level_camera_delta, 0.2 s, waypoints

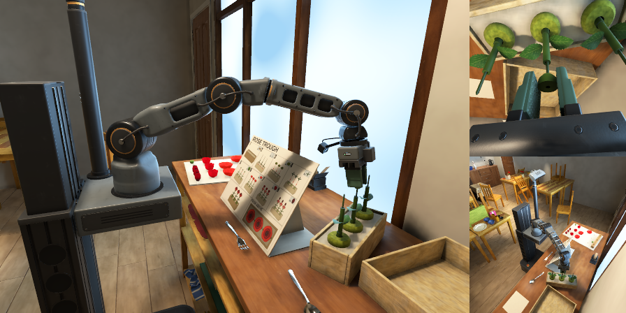R 338 279 702, 15 98 -14, 68 0 73, 24. Base. Camera 500, 0 28 96, 100 0 0

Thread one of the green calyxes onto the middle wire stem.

R500506500500500500476 B500500500
